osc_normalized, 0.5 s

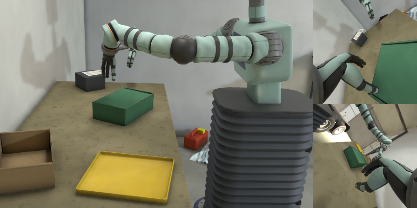R 576 -263 130, 18 39 -90, -4 92 39, 29, tips 13 19 104, 18 60 105, 4 60 105. L 640 85 163, -6 11 -99, -45 89 12, 68, tips 13 1 105, 17 -79 105, 4 -79 106. Base. Camera 495 1439 537, -3 -94 -34, -100 2 4

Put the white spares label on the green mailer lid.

[0.074, -0.076, -0.054, -0.348, -0.340, 0.220, 0.28, 0.000, 0.000, 0.000, 0.000, 0.000, 0.000, 0.000, 0.000, 0.000, 0.000, 0.000, 0.000, 0.000, 0.000, 0.000, -0.69, 0.000, 0.000, 0.000, 0.000, 0.000, 0.000, 0.000, 0.000, 0.000, 0.000, 0.000, 0.000]
